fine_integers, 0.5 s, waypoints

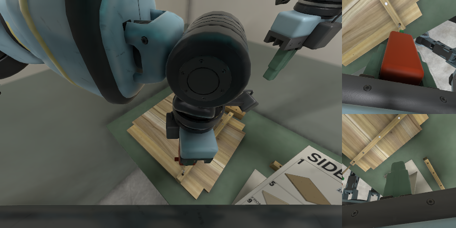R 463 -246 344, 1 0 -100, 34 -94 1, 0. L 311 -37 246, 0 0 -100, -100 -1 0, 42. Base. Head 0 50. Camera 191 0 516, 64 0 -77, 0 -100 0
46296,-24619,34403,30898,5493,156,0,31109,-3748,24638,22260,-22147,7,4180,0,0,0,-16,8736

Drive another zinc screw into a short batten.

46289,-24616,34412,30895,5494,156,44,31018,-3684,21346,22259,-22139,-14,3182,0,16,0,3,8726
